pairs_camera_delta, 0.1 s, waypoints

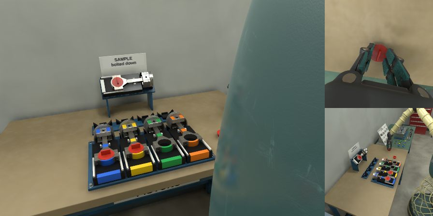R 370 3 1011, 3 91 41, -22 -40 89, 34. Base. Camera 473, -4 -91 -41

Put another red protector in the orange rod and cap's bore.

position x=-1 y=+0 z=+1 rotation rx=+0.2 ry=-0.6 rz=-0.1 grip=-34 | base forward=+0 left=+0 turn_left=+0.0
